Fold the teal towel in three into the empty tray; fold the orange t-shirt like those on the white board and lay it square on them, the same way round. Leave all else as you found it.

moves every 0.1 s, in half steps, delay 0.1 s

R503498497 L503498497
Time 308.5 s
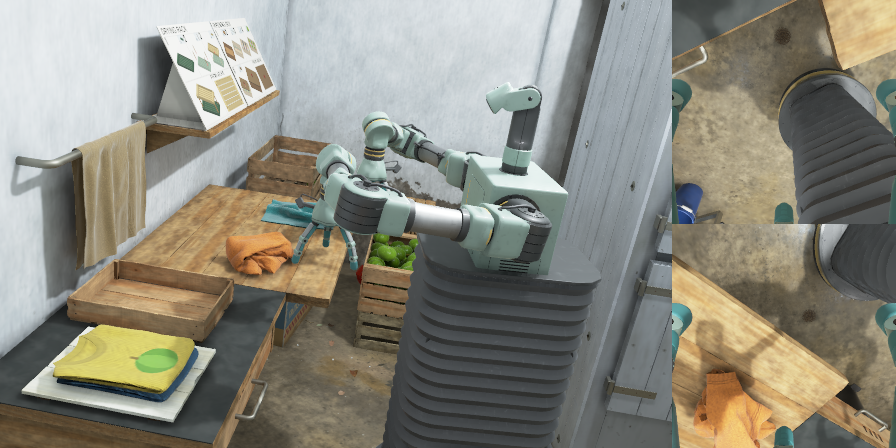C521 R542649689500600500499500400142t500418647i571541647m429541647e574609749 L513656611500600500501500600142t500582647i571459647m429459647e526599542

B501498500
B502493499
B504485498
B506477496
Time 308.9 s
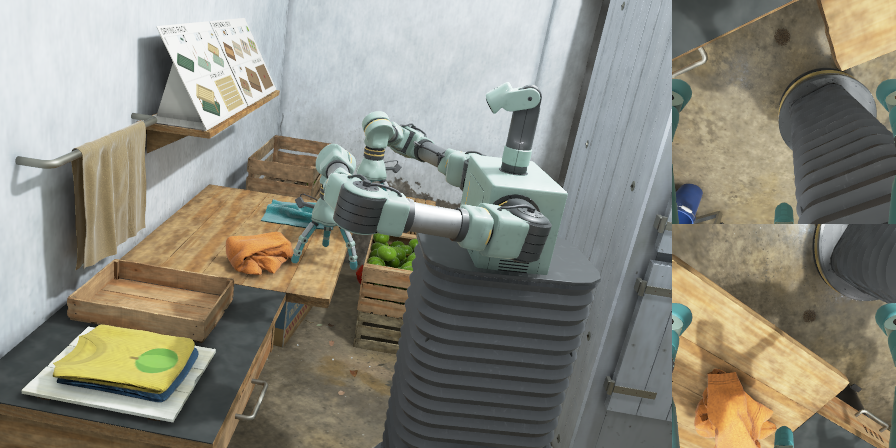C521 R542648690500600500499500400142t500418647i571541647m429541647e573609750 L513656612500600500501500600142t500582647i571459647m429459647e526599543

L501498507 B508470495
B510463494
R501498504 B512457494
B514451493
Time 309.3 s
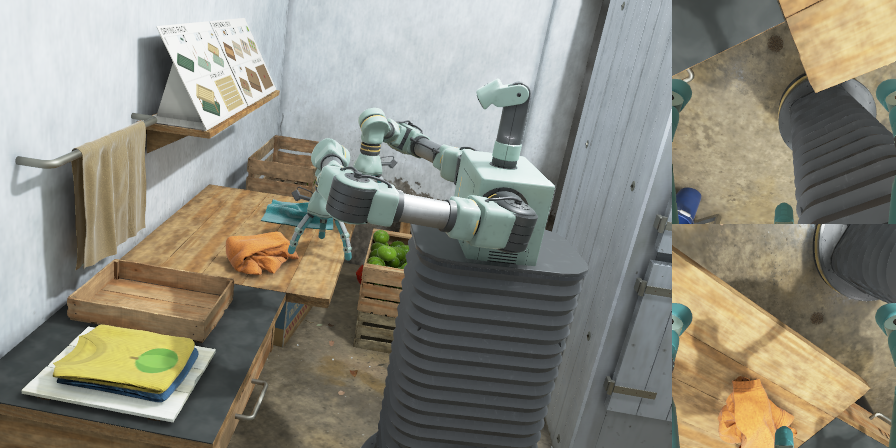C521 R539648708500600500497500400142t500418647i571541647m429541647e572609767 L508657630500600500503500600142t500582647i571459647m429459647e521599561

B515447491
B516442490
B517438490
B518435490
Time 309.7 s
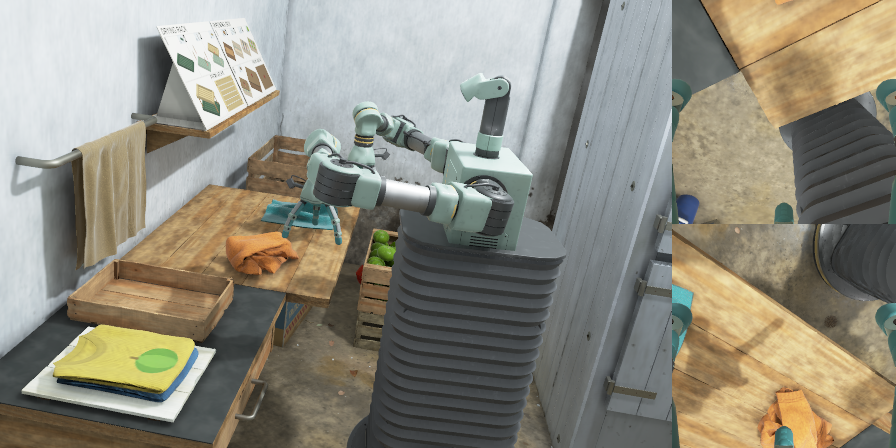C521 R536648730500600500495500400142t500418647i571541647m429541647e570609785 L503657653500600500505500600142t500582647i571459647m429459647e515599580

B518433490
B518432490
B518432490
B518433489
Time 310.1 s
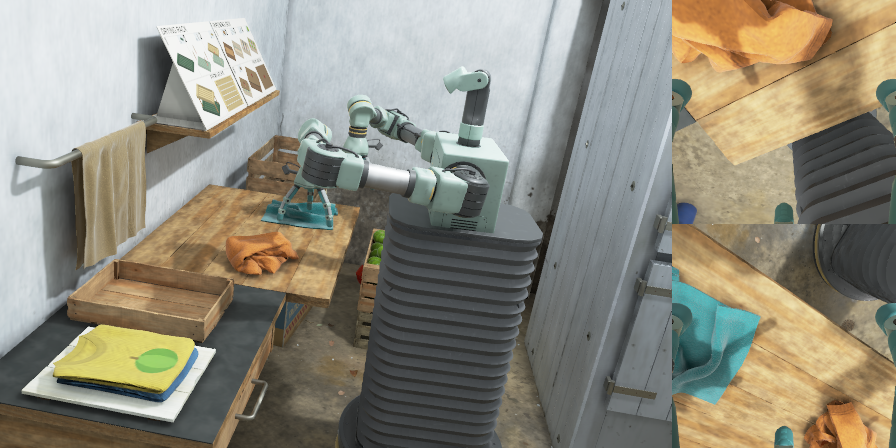C521 R532649761500600500492500400142t500418647i571541647m429541647e568609814 L498657685500600500508500600142t500582647i571459647m429459647e507599611

B518434489
B518436490
B517439491
B516443491
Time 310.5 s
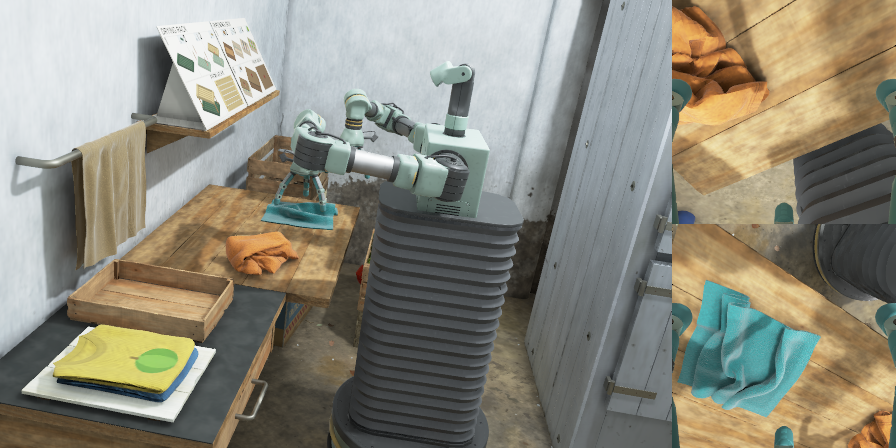C521 R530649791500600500489500401142t500418647i571541647m429541647e567609844 L493656716500600500511500599142t500582647i571459647m429459647e500599642

B514448492
B513454493
B511460494
B509466494
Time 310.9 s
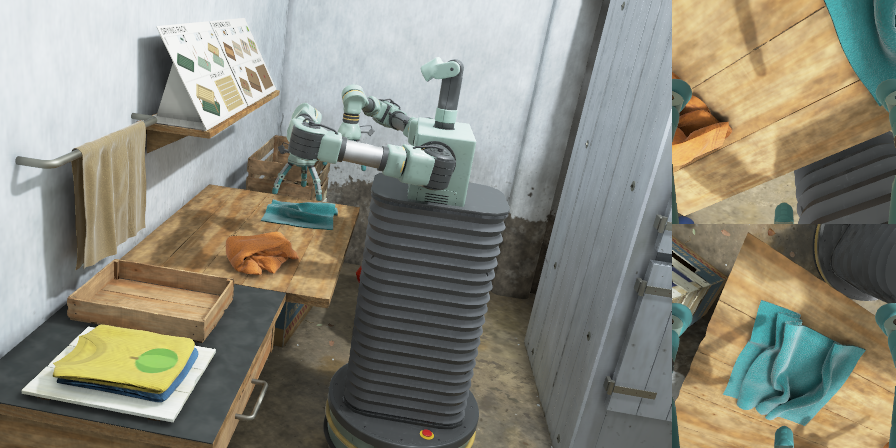C521 R528649817500600500486500401142t500418647i571541647m429541647e566609871 L490656742500600500514500599142t500582647i571459647m429459647e494599671

B507473495
B505480497
B503488499
hold
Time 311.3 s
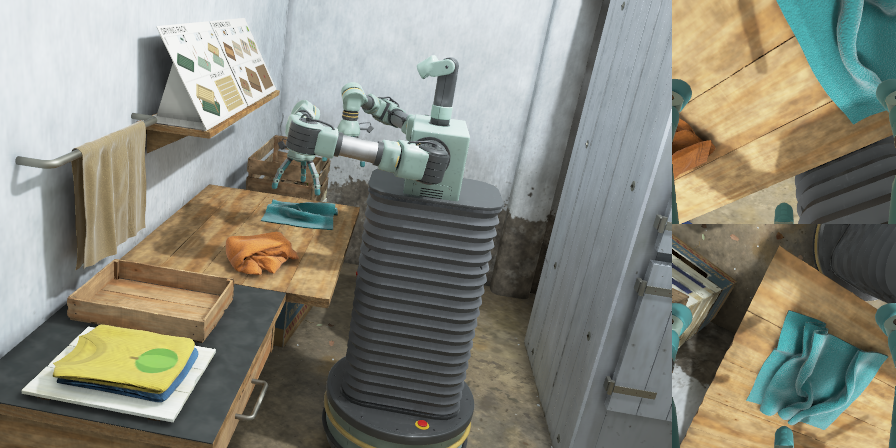C521 R528649827500600499485500401142t500418647i571541647m429541647e567609881 L489657753500600499515501599142t500582647i571459647m429459647e493599682

hold
R502496493t500501500i499500500m501500500 L502498496t500499500i499500500m501500500 B500500500
R499498487t500509500i492496500m508496500 L497500503t500491500i492505500m508505500
R497500481t500512500i490494500m510494500 L492502512t500488500i490506500m510506500
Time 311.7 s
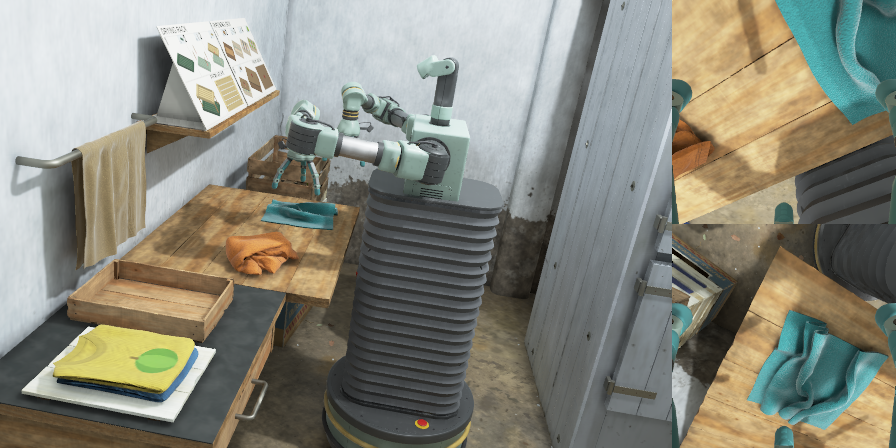C521 R528648825500600500485500401142t500421647i568540647m432540647e567609881 L488657752500600500514500599142t500579647i568460647m432460647e493599682

R494500470500498500500t500511500i491494500m509494500 L488502516t500489500i490506500m510506500
R493500460500496500500t500508499i491495499m509495499 L487504512t500492500i491505500m509505500
R492500450t500506500i491495500m509495500 L484504509t500494500i490506500m510506500
R492502447500496500500t500505500i491495500m509495500 L483506511t500495500i490506500m510506500
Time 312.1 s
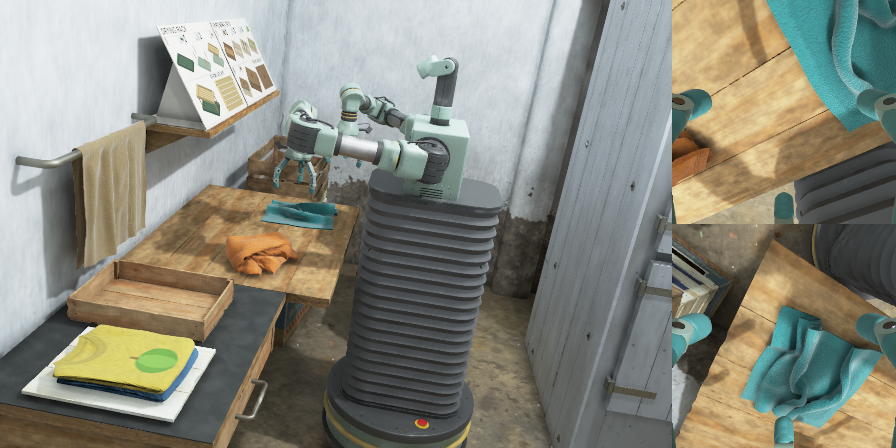C521 R527649821500600500487500401116t500433647i557533647m443533647e562610879 L486657755500600500515500599116t500567647i557467647m443467647e492599685

R493504444t500506500i490494500m510494500 L481508515t500495500i490505500m510505500
R493506444500496500500t500507500i490494500m510494500 L479510519t500493500i490506500m510506500
R491508443t500508500i490494500m510494500 L479510519t500492500i490506500m510506500
R490510442500496500500t500508500i490494500m510494500 L478510517t500492500i490506500m510506500
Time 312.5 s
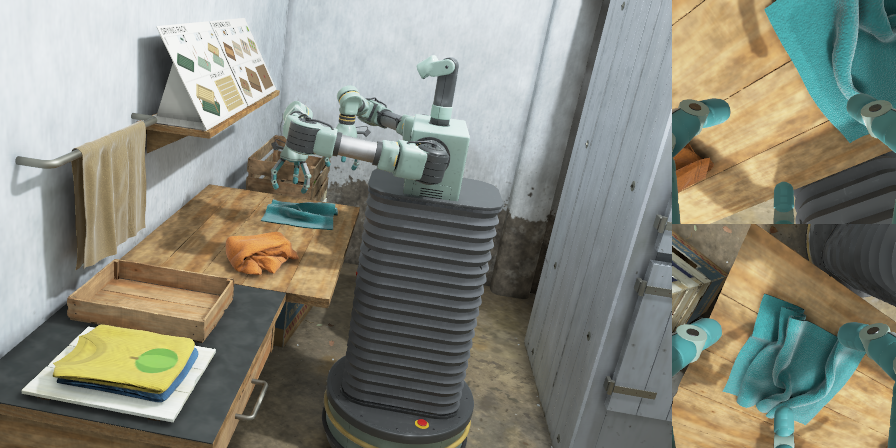C521 R525650811500600500489500401093t500441647i545526647m455526647e552611874 L482659758500600500515500599092t500559647i545474647m455474647e492600688

R490514439500496500500t500508500i490494500m510494500 L478514517501498501500t500491500i490506500m510506500
R490516439500496500500t500508500i490494500m510494500 L478516517t500491500i490506500m510506500
R490518439500496500500t500509500i489494500m511494500 L479518519t500492500i489506500m511506500
R490520442499494501500t500512500i495497500m505497500 L479518519t500489500i495503500m505503500
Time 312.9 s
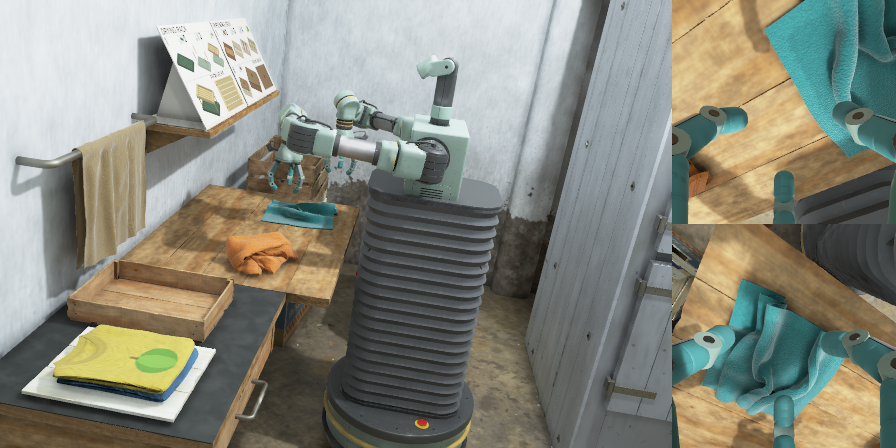C521 R522654800501600500491500400064t500453647i532518647m468518647e539614864 L477663762500600500514500599063t500547647i531482647m469482647e492602693

R490524442t500512500i495497500m505497500 L481518518t500488500i495503500m505503500
R490526444499496501500t500512500i497498500m503498500 L481518518t500487500
R491526446501496501500t500503499i494496498m506496498 L481520515t500497499i494503499m506503499
R492528447501494501500t500510497i484491494m516491494 L482522513t500490496i485508494m515508494
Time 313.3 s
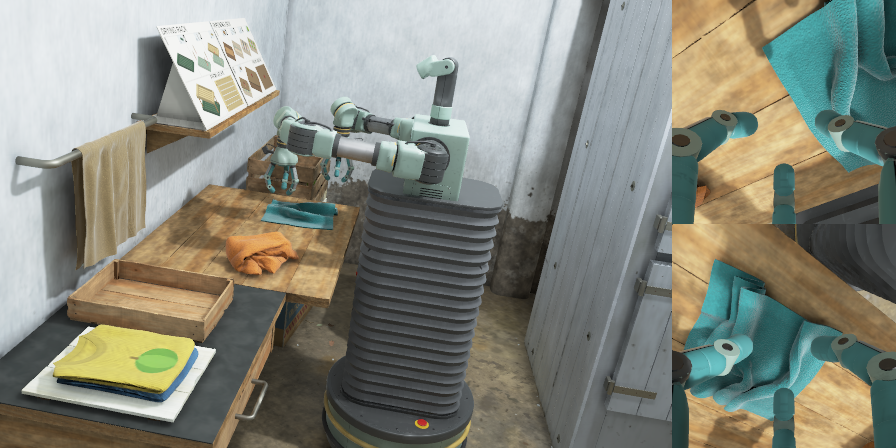C521 R520658791500600500494500400048t500466647i527516647m473516647e532617858 L474666765500600500514500599048t500534647i527485647m473485647e492604697

R492530450500494500500t500503499i497498499m503499499 L485524511t500496499i497502499m503502499
R492532453500494500500t500509498i493496497m507496497 L487524512t500491498i494504497m506504497
R493532457t500499502i508505503m492505503 L488522511t500501502i508496503m492496503
R493532460500496500500 L491522511500498500500
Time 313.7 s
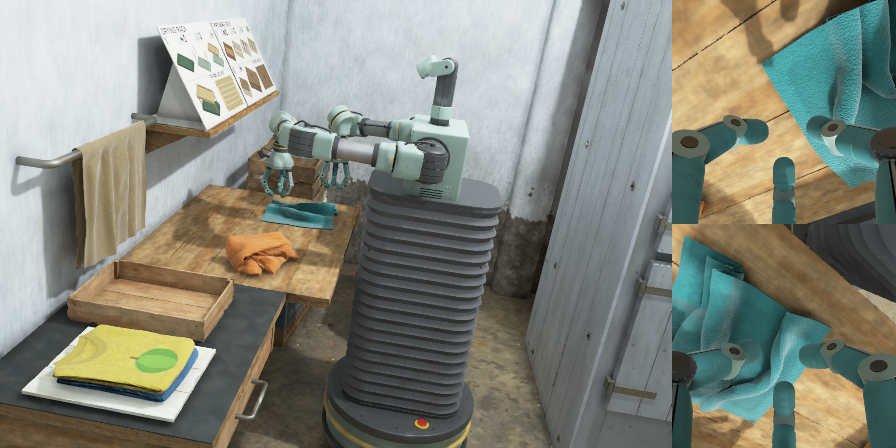C521 R518665781500600500498500400031t500473645i519511644m481511644e525622848 L470671768500600500514500599031t500527645i519489644m481489644e493608701

R493532463500496500500 L491522508
R493532466500494500500 L493524507
R496532469 L493524507
R497532473 L495526507
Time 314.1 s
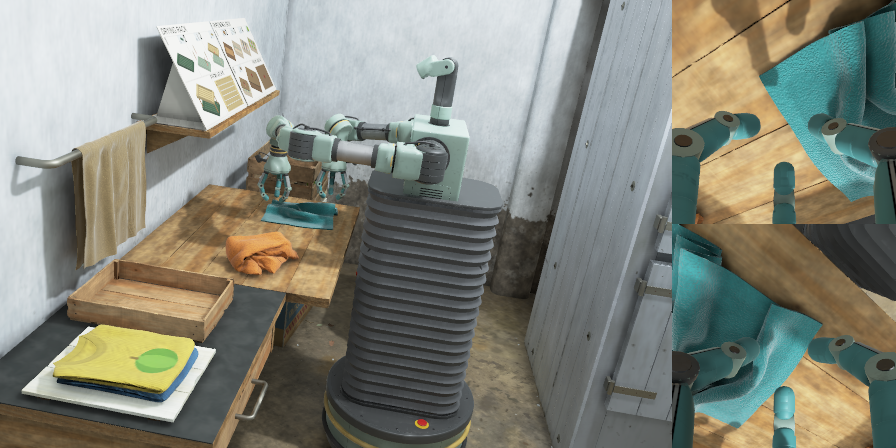C521 R517671775501600500501500400044t500470647i526515646m474515646e522626843 L469676770500600500513500599043t500530647i526485647m474485647e493611704

R497534476 L496526504
R500536479 L496526504
R498538480499498501500 L496524504
R498538483 L498522504
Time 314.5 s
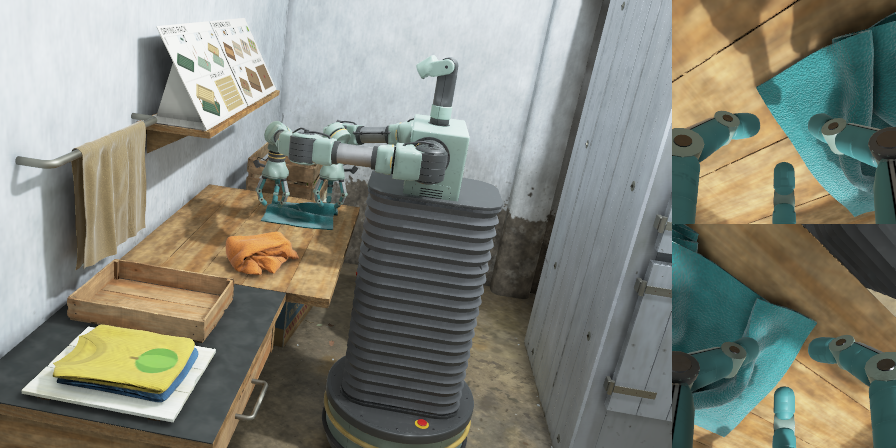C521 R516678772500600500501500400044t500470647i526515646m474515646e521631839 L467681771500600500513500599043t500530647i526485647m474485647e493614706

R498536486 L500520503
R501534489 L500518500
R501530489 L500516500
R500524492 L501514499
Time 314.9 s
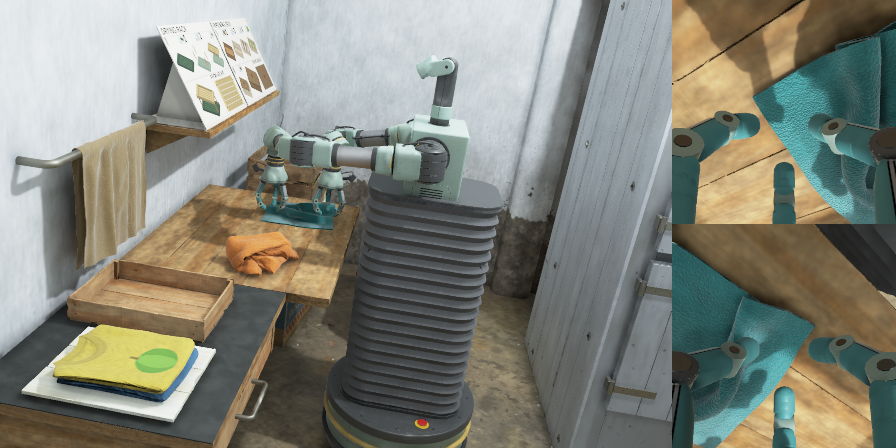C521 R516684770500600500502500400044t500470647i526515646m474515646e522635838 L467685772500600500513500599043t500530647i526485647m474485647e494616707

R500514494 L501508499
hold
hold
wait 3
R503496497 L504494496
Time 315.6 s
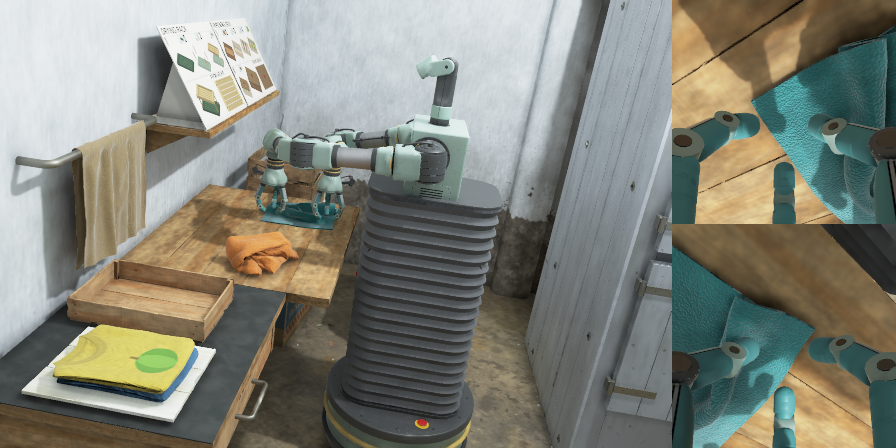C521 R515687769500600500502500400044t500470647i526515646m474515646e522637837 L467687772500600500513500599043t500530647i526485647m474485647e494617707

R503494497
hold
hold
hold
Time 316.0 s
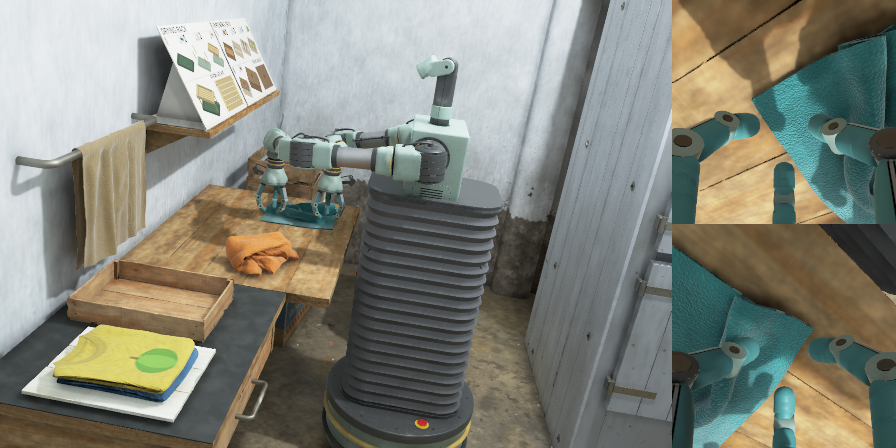C521 R516686769500600500502500400044t500470647i526515646m474515646e522637837 L467686772500600500513500599043t500530647i526485647m474485647e494617707

R501502499 L501500499
R501506499 L501506499
R503514500 L503514500
R503520500 L503520500
R503526500 L500524500
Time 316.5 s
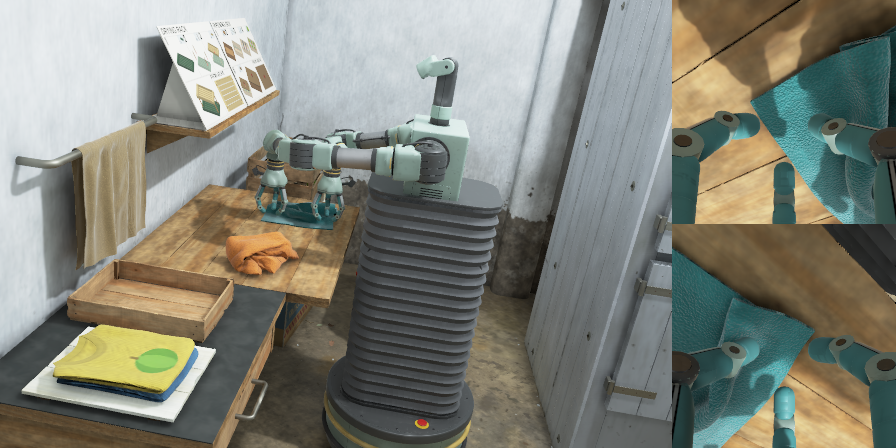C521 R516689769500600500502500400044t500470647i526515646m474515646e523638838 L467689772500600500513500599043t500530647i526485647m474485647e494619707

R501528499 L500526500501500501500
R501528499 L500526500
R500524500 L503524500
R500518500501500501500 L501518499
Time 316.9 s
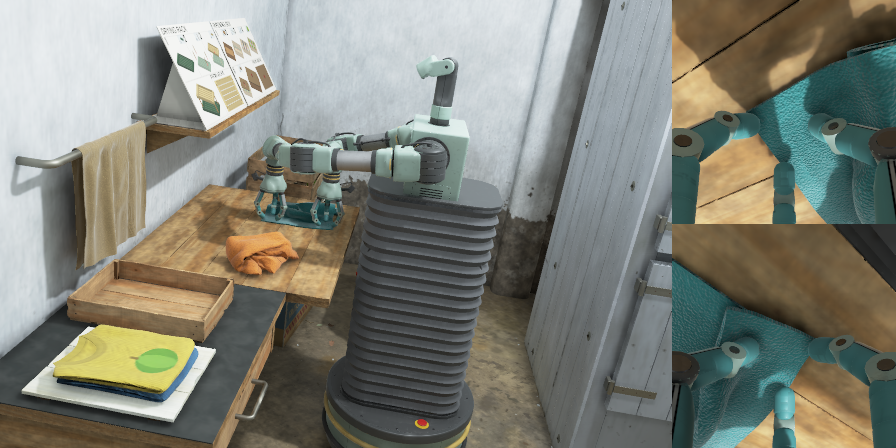C521 R516694769500600500502500400044t500470647i526515646m474515646e524642838 L467694772500600500513500599043t500530647i526485647m474485647e495622708

R501514499 L501512499
L501506499
hold
R501510499499498499500 Lm499499500
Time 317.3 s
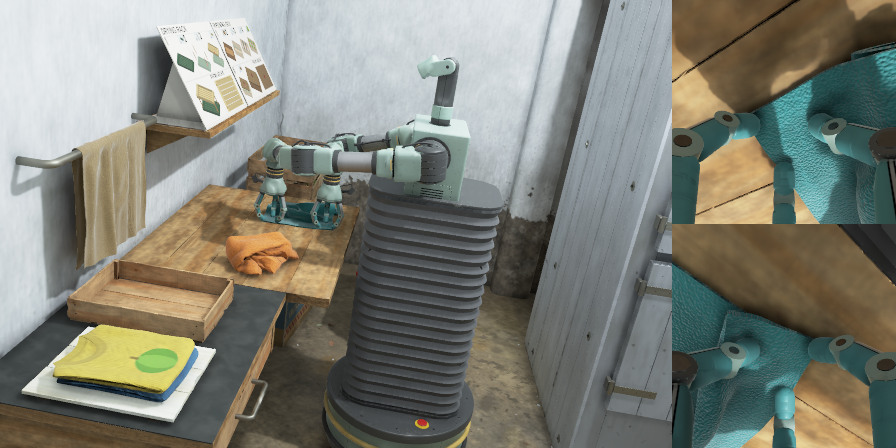C521 R516694769499600501502501400044t500470646i526515646m474515646e524642837 L467695772499600500513500599043t500530647i526485647m474485646e495623709

Lt500501500i501499500
Rt500499501
Rt500502501i497498500m503498500 Lt500496500i497502500m503501500
R500508497t500503501i496497500m504497500 Li496502500m503502500
Rt500498501 Lt500496500
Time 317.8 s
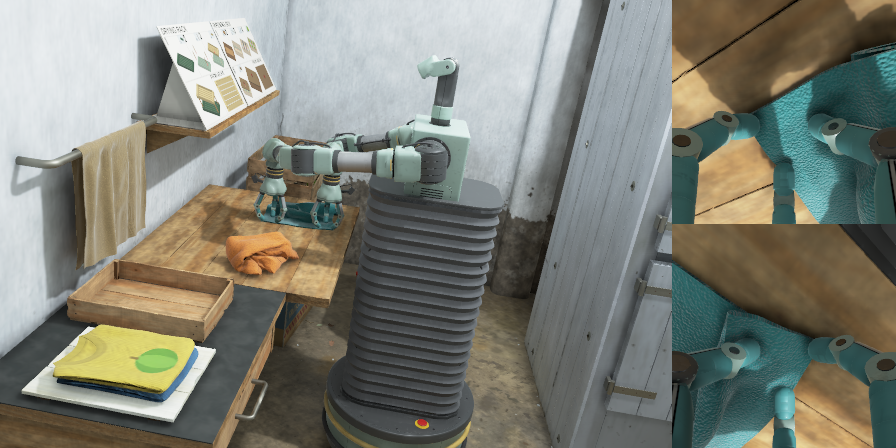C521 R516694769500600502502502400042t500471646i525514647m475515647e524641837 L467695772499600500513500599041t500528646i525486646m475485646e495623709

Ri496498500m504497500 Lt500495500i496502500m503502500
Ri496498500m504498500 Li496502500
Ri496498500m504498500 Lt500495500i497502500m503502500
R501508499497500500500i496498500m505498500 Lt500495500i497502500
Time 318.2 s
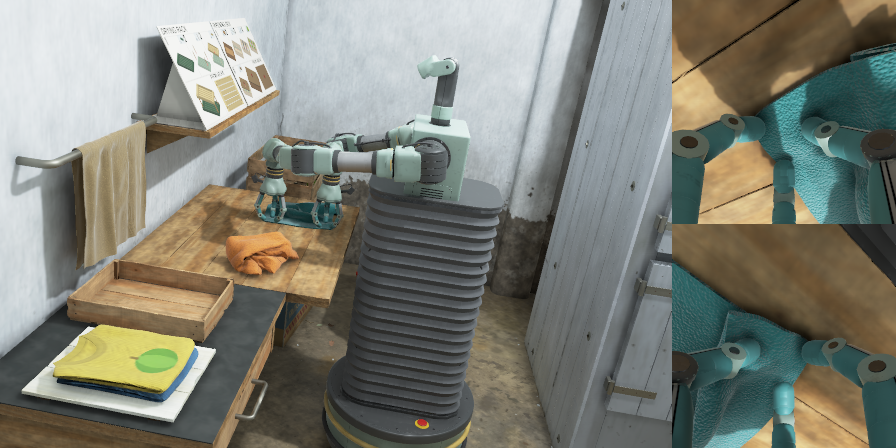C521 R516694769500600502502502400036t500471646i521512647m479512647e524642837 L466695772499600500513500599033t500523646i521488646m477487646e495623709

Ri496498500m505498500 Lt500495500i497502500m503502500
Ri496498500m505497500 Lt500495500i497502500
Ri496497500m506497500 Lt500495500i497502500m503502500
Ri495497500m506497499 Lt500496500i497502500m504502500
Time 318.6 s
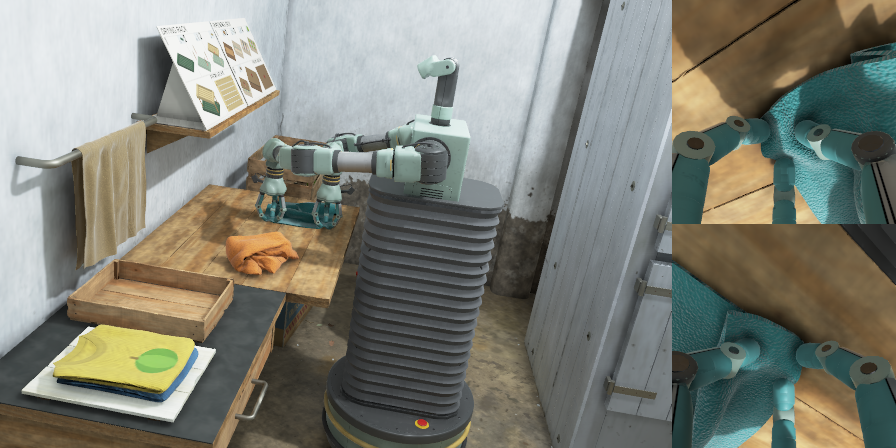C521 R516694769500600502502502400030t500470646i516510647m482510647e524642837 L467695772500600500513500599026t500518646i518490646m479488646e495623709

Ri495497500m507497499 Lt500496500i497502500m501500500
Ri495497500m508496499 Lt500496500i497502500m500499500
Ri495497500m506498499 Lt500496500i497502500
Ri494497499m503500498 Lt500496500i496502500
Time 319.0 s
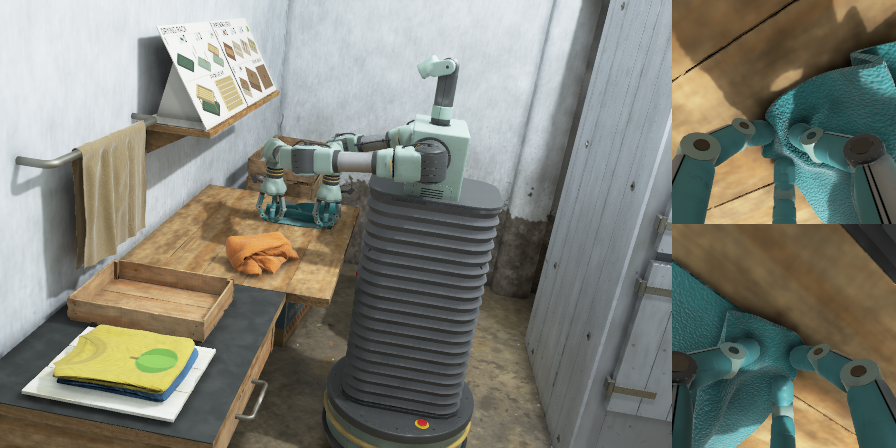C521 R515694769499600502502502400025t500470646i512507647m484507648e524642837 L467695772500600500513500599020t500512646i515492646m479488646e495623709

Ri493497499 Lt500496500
Ri493497499 Lt500495500i496502500m500499500
Ri493497499 Lt500495500i496503500
Ri493497499 Lt500499500i496503500
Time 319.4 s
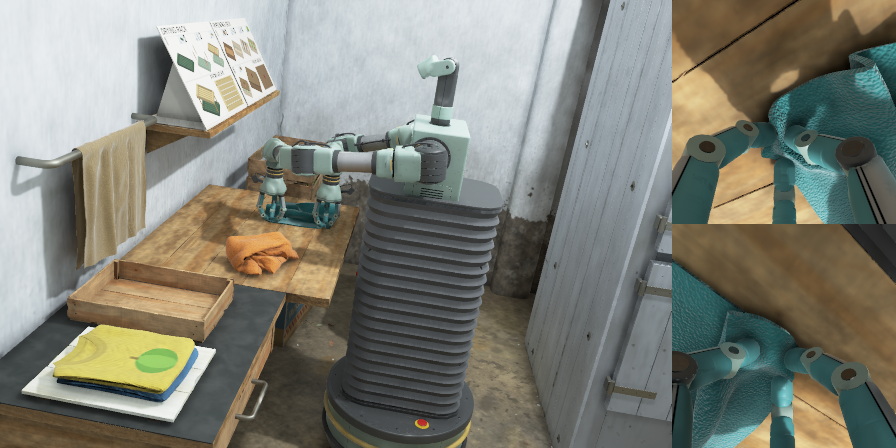C521 R515694769499600501502501400021t500470646i508504648m484507648e524642837 L467695772500600501513500599016t500509647i512492647m478488646e495623709

Rt500503500i492496496m508497497 Lt500494497i493505496m507503498
Rt500513496i481489486m521490488 Lt500484491i481512487m520511491
Rt500523491i472484474m532484478 Lt500475484i471518477m530517482
Rt500524489i469484471m533484475 Lt500474482i469520474m526515482
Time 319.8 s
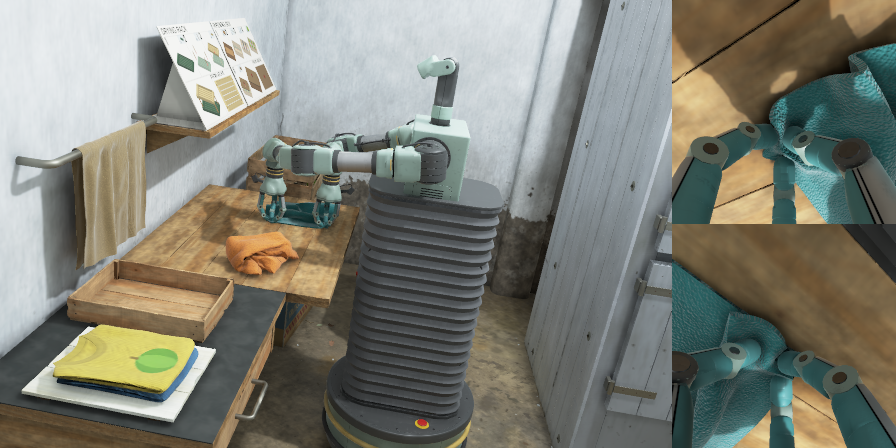C521 R515694769499600502502502400014t500473645i503500646m486505646e524642837 L466695772499600501513500599009t500506647i510492647m484491644e495623709

hold
hold
hold
Rt500518492
R504502496
hold
hold
hold
R504502499
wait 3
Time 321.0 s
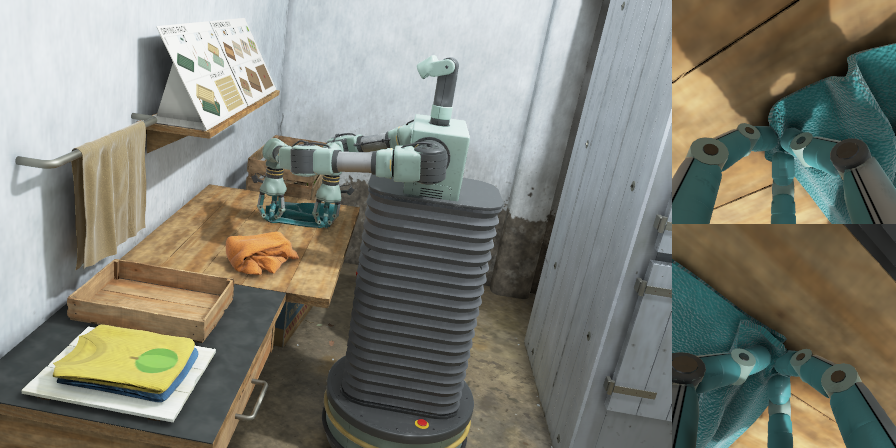C521 R515695769500600501502501400008t500480643i503498646m488502645e524642837 L466695773499600501513499599005t500505646i509492646m489493643e495623709

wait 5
R504500496 L503498494
R504496496 L503494494
R504488496 L502488493
R504482496 L502480493
R505474493 L502470493e499492493
R505468493 L503464494
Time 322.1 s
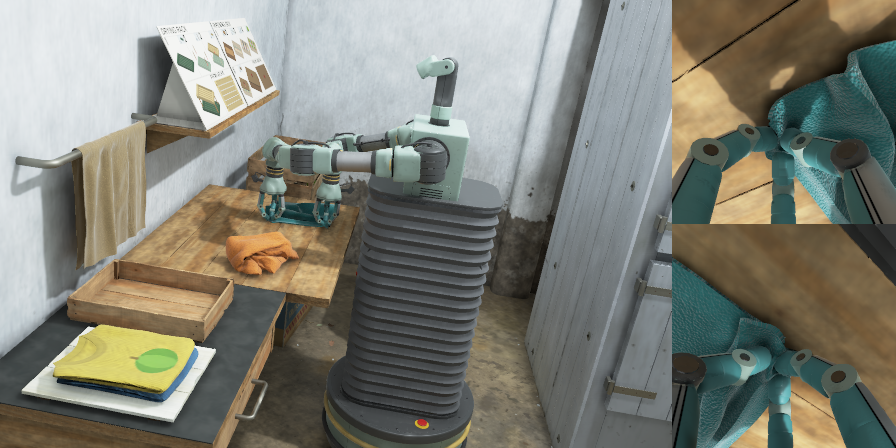C521 R515693769500600501502501400008t500481643i503498646m488502645e523640837 L467693772500600500513500599005t500505646i509491646m489493643e494621707

R503462492 L502462493
R503460492 L502460493
R503460492 L502458493500498500500
R503460492 L502458493
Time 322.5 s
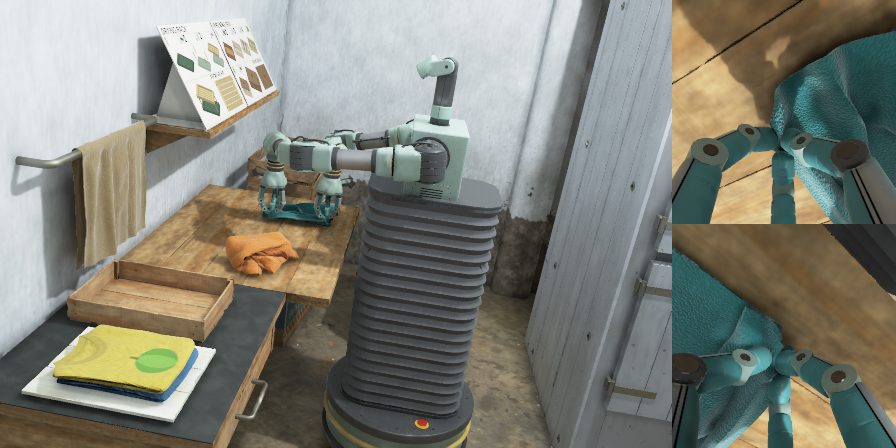C521 R516687768500600501502501400008t500481643i503498646m488502645e521636836 L467687771500600500513500599005t500505646i509491646m489493643e494618706

R505462493 L502460493
R505464493 L503464492
R503468494 L503468494
R503472494 L503472494500498500500
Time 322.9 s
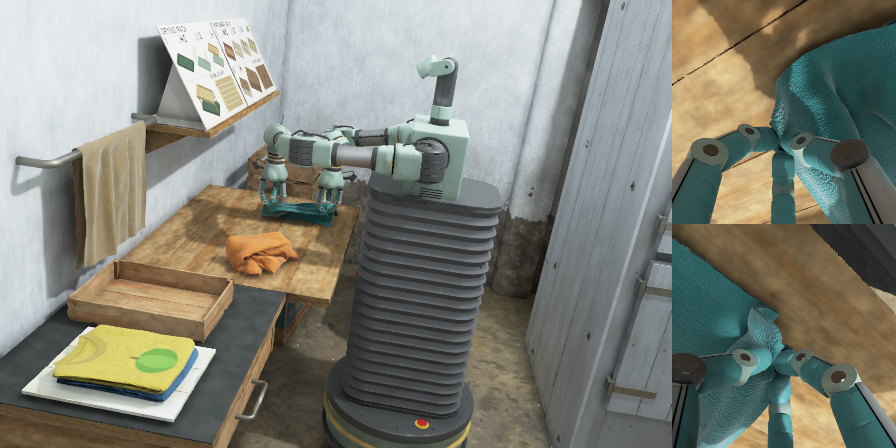C521 R516680767500600501502501400008t500481643i503498646m488502645e519632835 L467680770500600500512500599005t500505646i509491646m489493643e493613704

R502478496 L502478496
R503486497 L502484496
R503492497
hold
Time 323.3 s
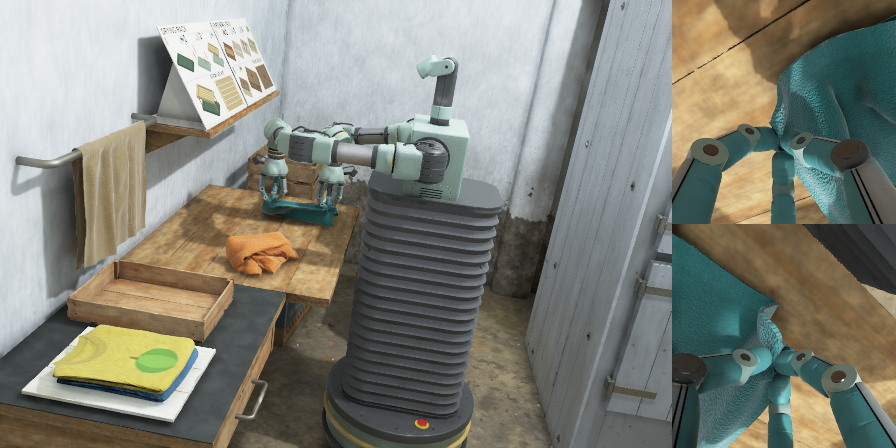C521 R516677766500600501502501400008t500481643i503498646m488502645e519631834 L467677769500600500511500599005t500505646i509491646m489493643e493612704

hold
hold
R504488499 L503488497
R506480500 L504478499
R508470500500498500500 L507468499500498500500
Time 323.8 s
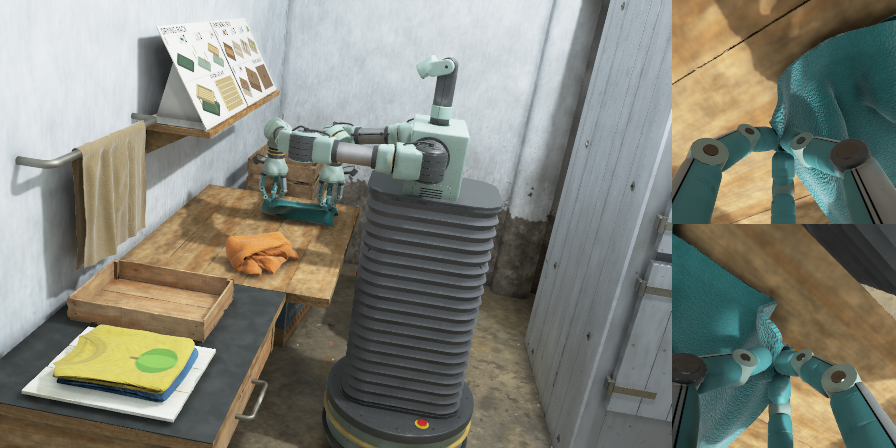C521 R516676766500600501502501400008t500481643i503498646m488502645e518630834 L467676769500600500511500599005t500505646i509491646m489493643e493610703

R508466500 L509466498
R510460502500496500500 L509460498
R510458502 L509456498500498500500
R511454503500496500500m532486476 L510452499500496500500
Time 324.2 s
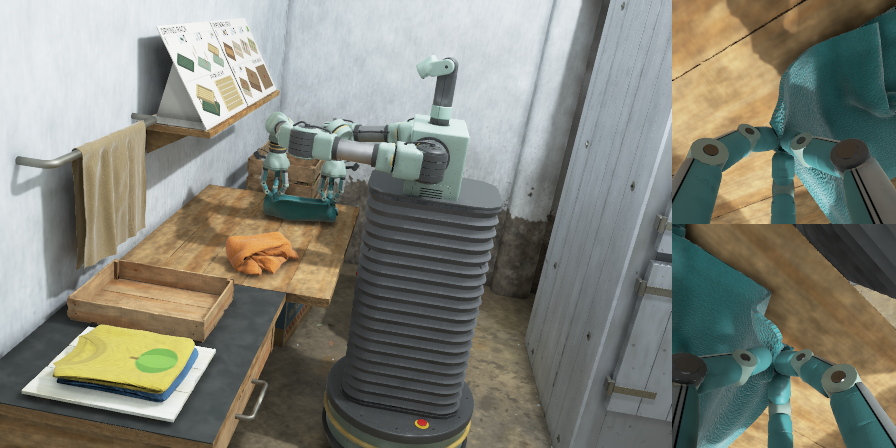C521 R517670767500600500504500400008t500481643i503498646m488502645e517625834 L468670769500600500510500599005t500505646i509491646m489493643e493606703

R511450503 L510450499
R513446505500496500500 L513446499500496500500
R513442505500496500500t500517491i468485471 L513442496500496500500
R514438506500494500500 L514438498500494500500
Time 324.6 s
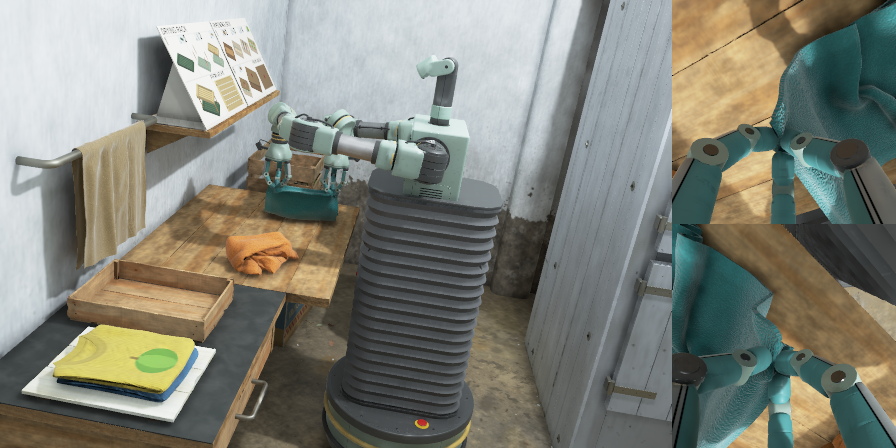C521 R519662768500600500505500400007t500481643i504498646m489502645e517621834 L469662769500600500508500600005t500505646i509491646m489493643e493602703

R514434506500492500500 L513434496500492500500
R515432508501490499500 L514432495500490500500
R518428511501486499500 L516428491500486500500e506466495
R516424512501484499500 L518424487500484500500
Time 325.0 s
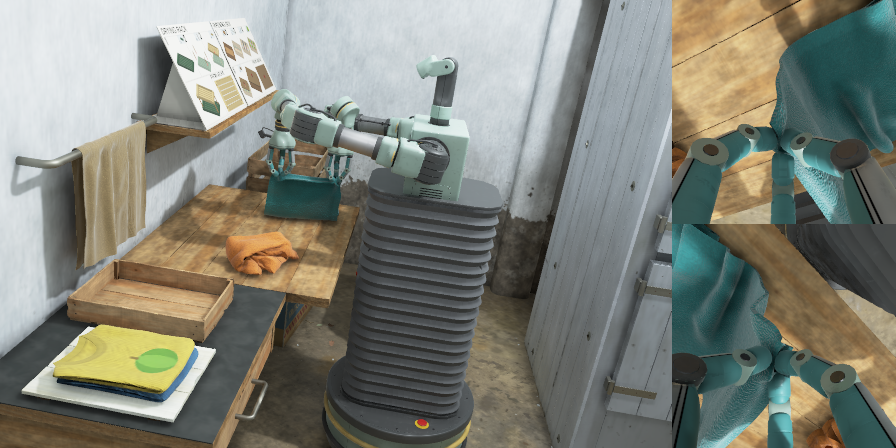C521 R521650769500600500511500401008t500481643i503498646m488502645e516610835 L472650769500600500503500600005t500505646i509491646m489492643e494592702

R518422514500482500500 L519422482500482500500
R518420514500482500500 L519420480500482500500
R516420515500482500500 L521420478500482500500
R514420515500478500500 L521420475500478500500
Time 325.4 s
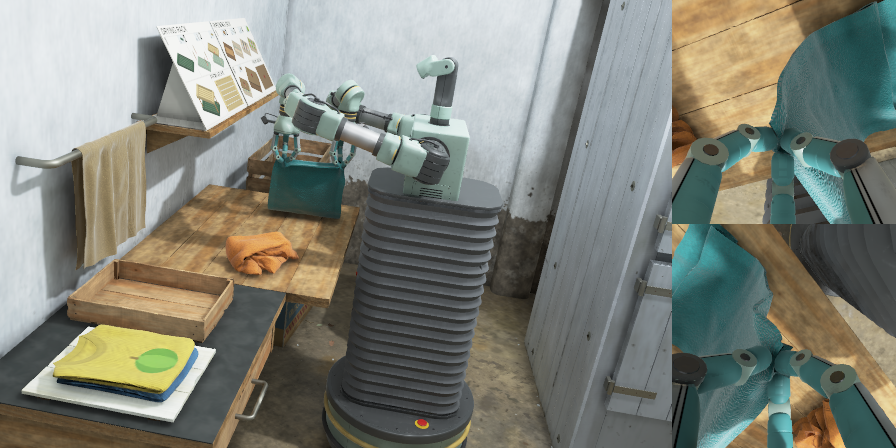C521 R523638772500600500520500402008t500481643i503498646m488502645e518602836 L474638766500600500493500600005t500505646i509491646m489492643e496586699

R512420513500474500500 L524420473500474500500
R512420513501470499500 L524420467500470500500
R512420513501470499500 L526420463500470500500
R509422513501468499500e525442510 L527422459500468500500
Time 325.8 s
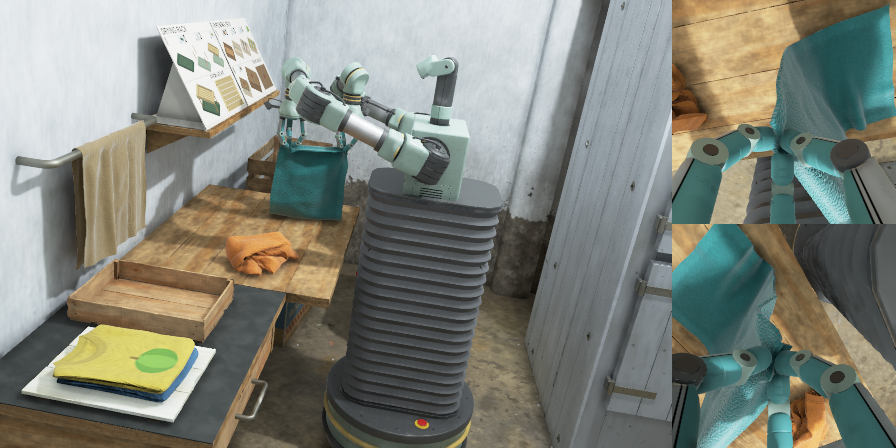C521 R525622775500600500537500407007t500481643i503498646m488502645e522586839 L479622761500600500476499597004t500505646i509492646m489492642e499575694

R508426512500468500500e528444510 L530426456500468500500
R507430507500466500500 L532430455500466500500
R505434506500466500500 L532434455500466500500
R504438504500466500500 L532438455500466500500
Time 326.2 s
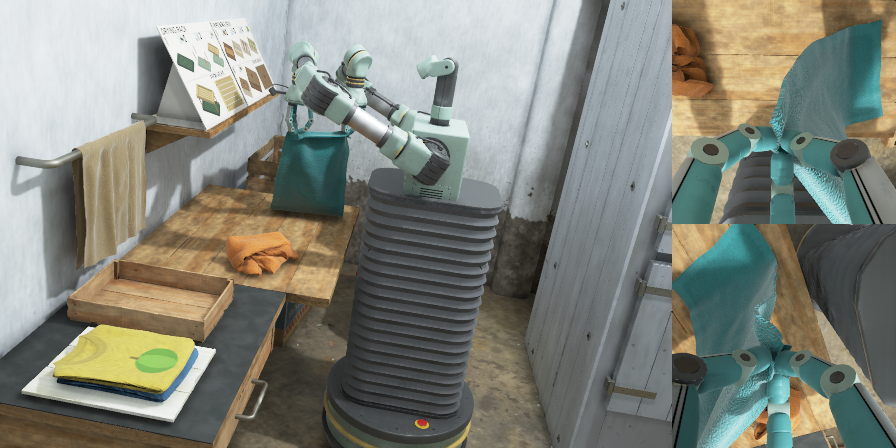C521 R526610777500600500553500415007t500481643i503498646m488501645e526579840 L483610755499600501459499591004t500505646i509492646m489492642e502569689

R501442504500464500500 L535442455499466499500
R500446503500464500500 L535446455499464499500
R497450503501464501500 L537450455500464500500
R496454501501466501500 L539456456500466500500e513486464
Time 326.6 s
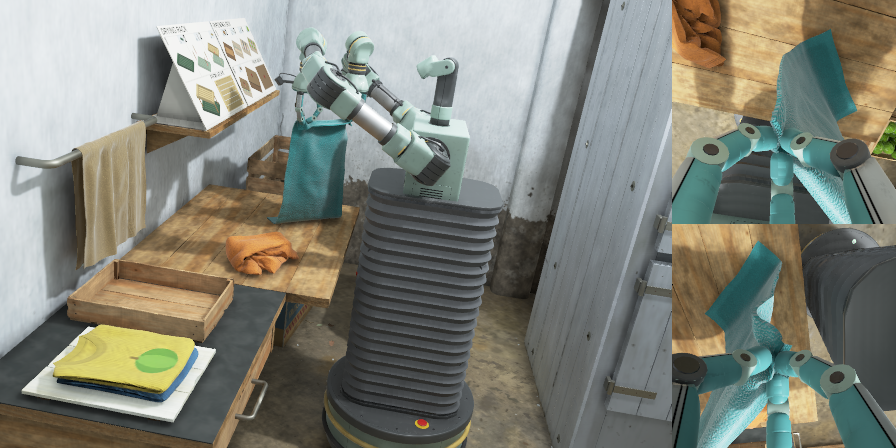C521 R526599778500600500572500431007t500481643i503498646m488501645e533567841 L489599746500600500438500578004t500505646i509492646m489492642e506562680

R497460500500466500500 L539460459501466499500
R496464498500466500500 L538464462501466499500
R494468500500466500500 L537468466500466500500
R493472498501464501500 L540472469499466499500
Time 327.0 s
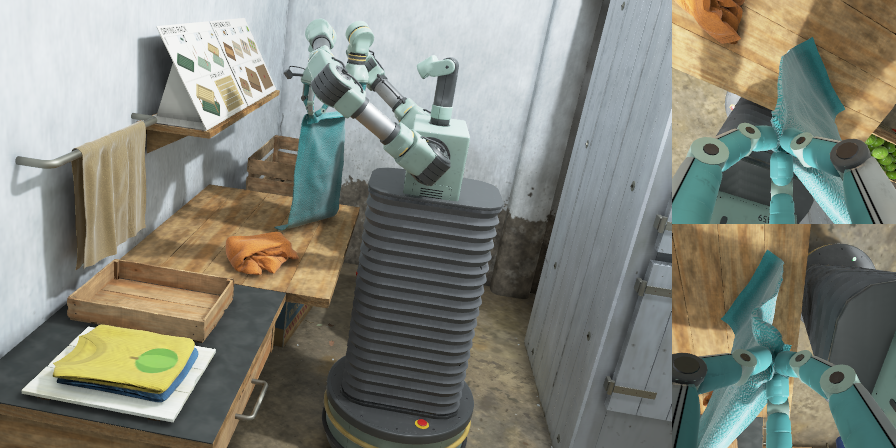C521 R525592778500600500585500448007t500481643i503498646m488501645e537561840 L496592739499600501422499563004t500505646i509492646m490492642e509559674

R493474498500464500500 L539474472499466499500
R490478498500466500500 L539476475500466500500
R490480498500468500500 L538480476500468500500
R489482497501470501500 L538482479500470500500e515486481
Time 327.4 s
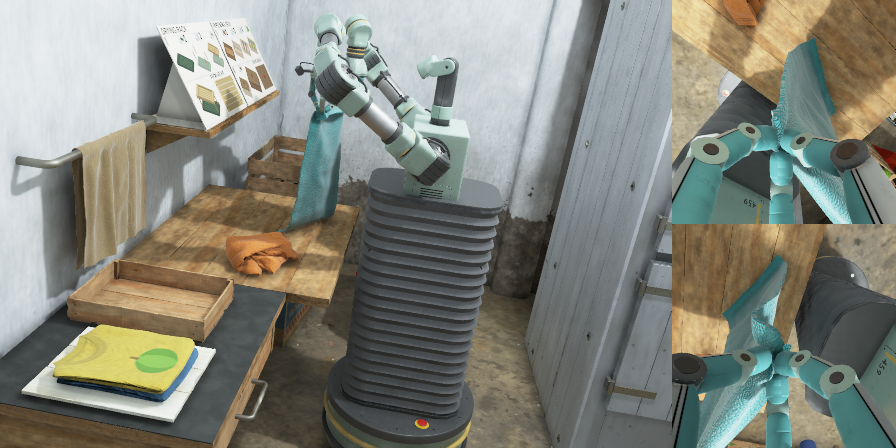C521 R523588778500600500594500467007t500481643i502498646m488501645e539557839 L503588734499600501411499545004t500505646i510492646m490492642e511558670

R489484497501472501500 L535484482499472499500e516486482
R489486497500474500500 L533486483500474500500
R492488500500476500500 L532490484499476499500
R492490500500480500500 L529490487500478500500
